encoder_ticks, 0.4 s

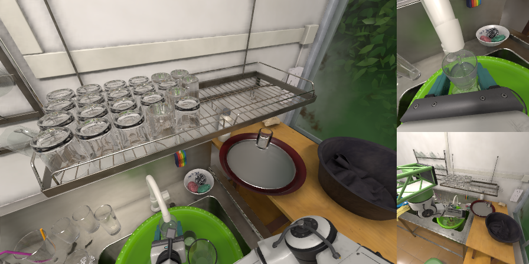R joints 26 50 -131 94 -19 -86 -61, 803 203 384, 87 -7 -48, -8 -100 0, 60. Torso joints 607. Base. Head -15 38. Camera 526 173 1011, 76 -21 -62, -26 -97 0
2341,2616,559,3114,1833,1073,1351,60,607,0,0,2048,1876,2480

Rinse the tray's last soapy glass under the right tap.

2341,2616,559,3115,1832,1072,1351,50,607,0,0,2048,1876,2480
